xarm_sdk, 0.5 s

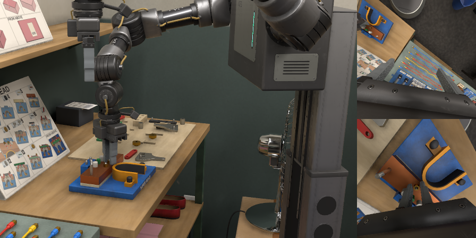R 510 -109 66, 0 0 -100, -59 81 0, 20. L 572 272 422, 0 0 -100, 0 100 0, 110. Base. Camera 580 1498 665, -17 -95 -28, -99 16 3
right.set_servo_cartesian([510.0, -108.8, 66.0, -180.0, 0.0, -143.9])
right.set_gripper_position(152)
left.set_servo_cartesian([571.6, 272.1, 421.5, -180.0, -0.1, 180.0])
left.set_gripper_position(850)
base.move(0.0, 0.0, 0.0)

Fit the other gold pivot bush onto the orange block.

right.set_servo_cartesian([504.9, -113.4, 100.5, -180.0, -0.1, -141.7])
left.set_servo_cartesian([571.6, 272.3, 421.5, -180.0, -0.1, 180.0])
